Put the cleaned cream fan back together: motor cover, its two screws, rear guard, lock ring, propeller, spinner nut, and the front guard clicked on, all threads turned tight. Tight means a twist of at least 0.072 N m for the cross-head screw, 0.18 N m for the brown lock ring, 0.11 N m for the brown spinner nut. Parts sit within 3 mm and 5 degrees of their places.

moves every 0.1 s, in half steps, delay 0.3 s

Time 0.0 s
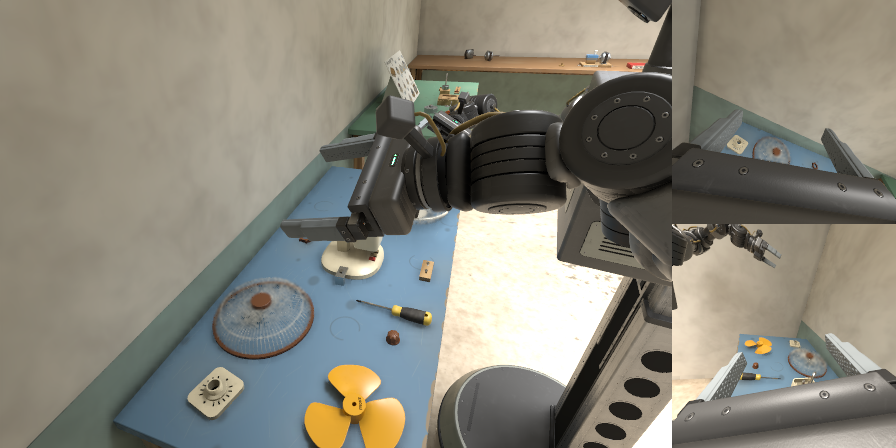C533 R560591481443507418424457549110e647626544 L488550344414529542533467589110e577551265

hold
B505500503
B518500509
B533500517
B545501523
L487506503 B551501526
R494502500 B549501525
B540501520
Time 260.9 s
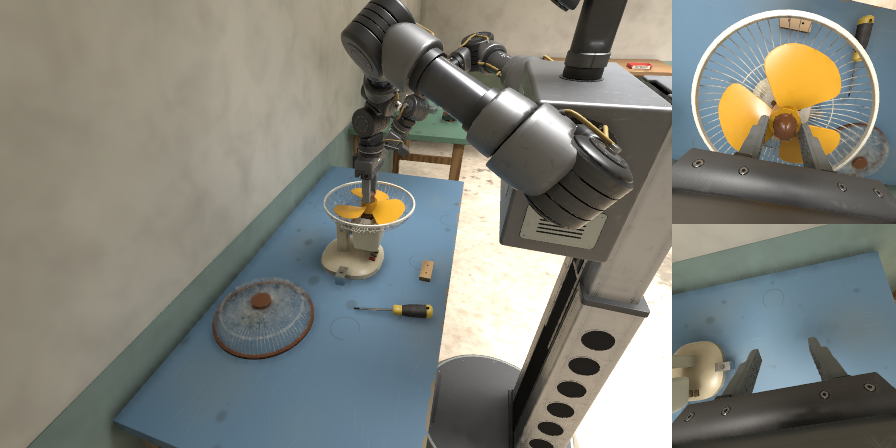C533 R529632555448584514527501596066e612550579 L517626474500600500464500407042e516520422

L500500500500390500500
L500500500500390500500
L500500500500392500500
L499500498501390502500
L500500500501390502500
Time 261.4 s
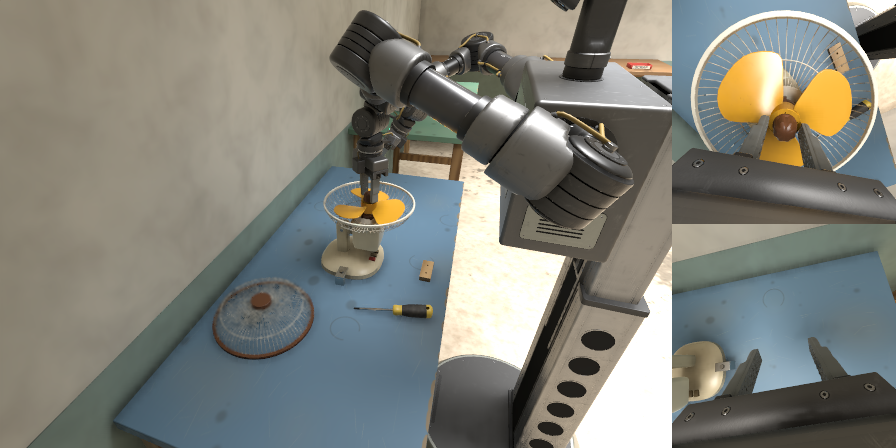C533 R529632555448584514527501596066e612550579 L517626474500600500553500415042e511526420

L502500499500390500500
L500498500500390500500
L500500500500390500500
L502500499500390500500e494514500
L500500500500390500500e501500502
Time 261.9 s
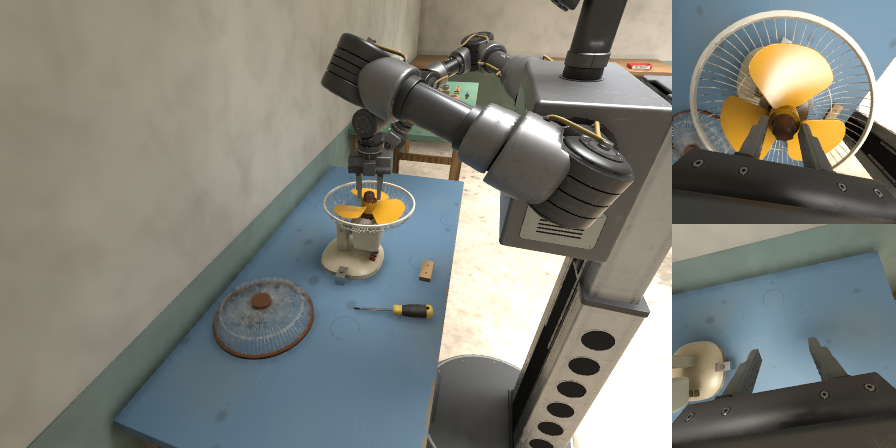C533 R529632555448584514527501596066e612550579 L517626474500600500600500497042e506533418

L500500500500390500500
L502500499500390500500e501498502
L500500500500390500500
L499500498500390500500e503492500
L500500500500392500500
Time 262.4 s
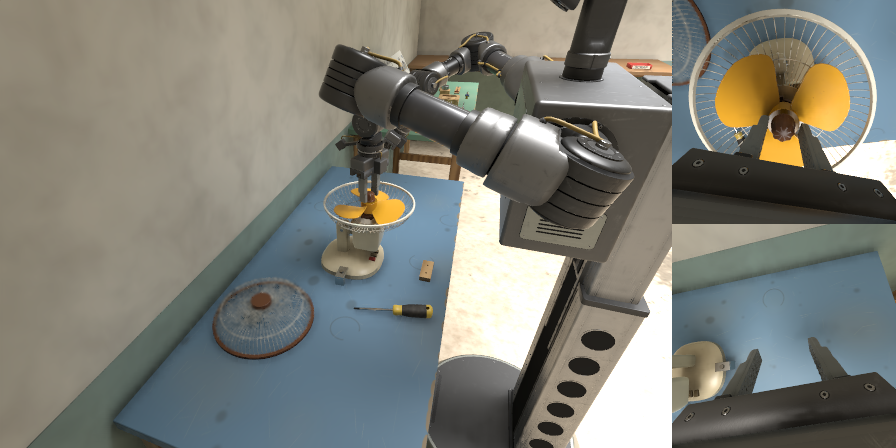C533 R529632555448584514527501596066e612550579 L517626474500600500558500582042e505536418

L500498500500392500500e501498502
L502500499500390500500e500500500
L500500497500390500500e501498502
L500500500500390500500e500500500
L500500500500392500500e503498503
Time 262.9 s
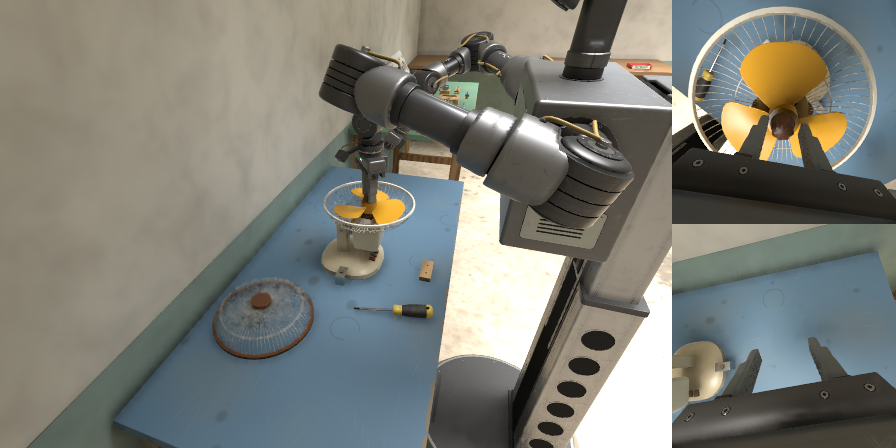C533 R529632555448584514527501596066e612550579 L517626474500600500465500594042e505536418

L500500500500390500500e501500502
L500500500500390500500e499502498
L500498500500390500500e500500500
L502500499500396500500
L502500499500434500500
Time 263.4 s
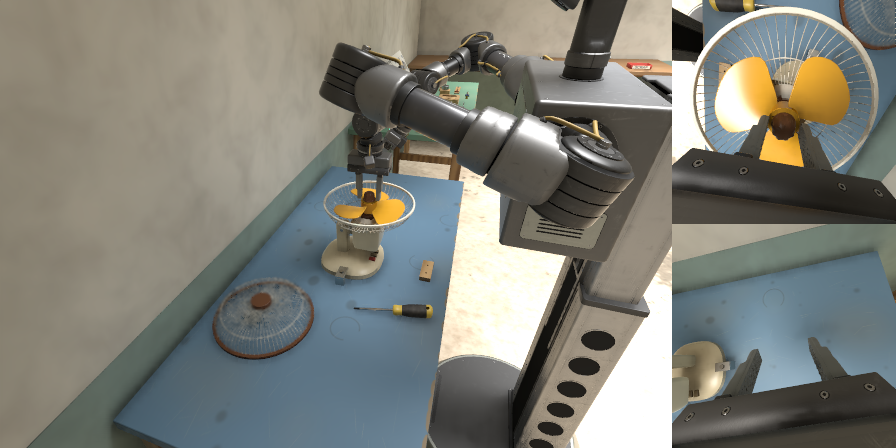C533 R529632555448584514527501596066e612550579 L517626474500600500403500522042e505536418

L499500498500474500500
hold
L500500500500500500476
hold
hold
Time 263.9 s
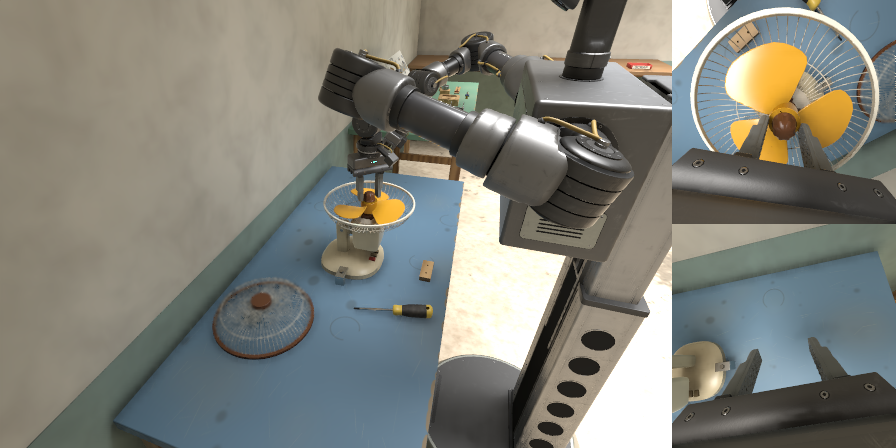C533 R529632555448584514527501596066e612550579 L517626474500600500407500464042e504538418

hold
hold
hold
hold
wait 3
L502500499500508500500
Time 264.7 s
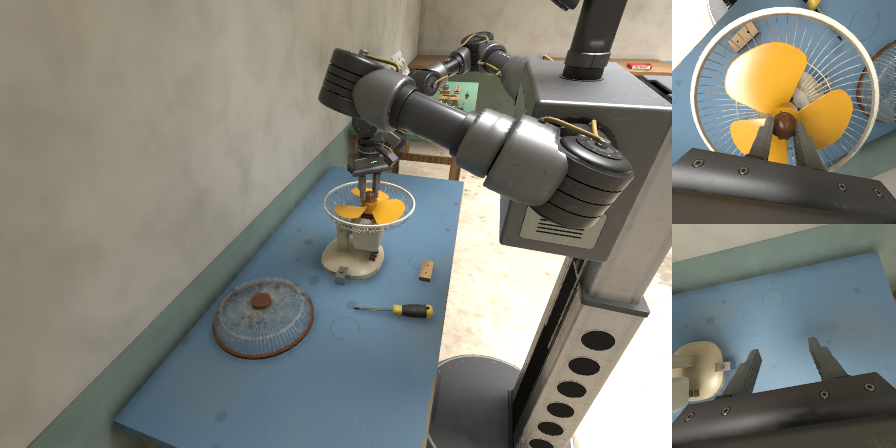C533 R529632555448584514527501596066e612550579 L517626474500600500407500464027e504538418

L502500499500544500500e506482500
L502500499500584500500
L502500499500604500500
L500500500500608500500
L499500498500610500500e515472505
L499500498500610500500
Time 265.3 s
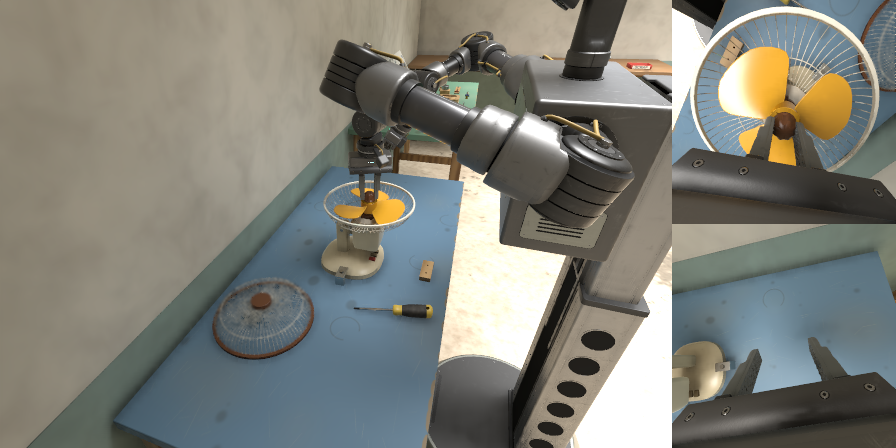C533 R529632555448584514527501596066e612550579 L517626474500600500400500503027e505535418

L499500498500610500500
L497500500500610500500
L497500500500610500500e521470509
L497500500500610500500
L497500500500608500500e514482504
